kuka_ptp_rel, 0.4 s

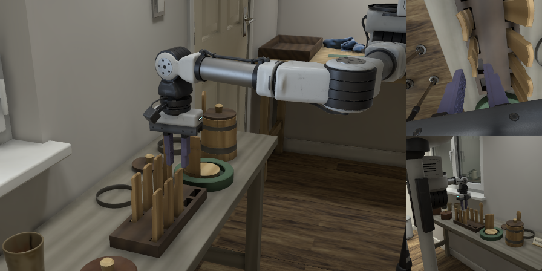R joints -85 90 89 97 -91 -91 78, 662 319 166, -1 -1 -100, 100 2 -1, 26. Torso joints 646. Base. Camera 229 1261 613, 34 -87 -35, -93 -37 0

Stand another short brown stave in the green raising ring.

PTP_REL {A1 -0.18, A2 -0.47, A3 0.26, A4 -0.02, A5 0.46, A6 0.39, A7 0.50}
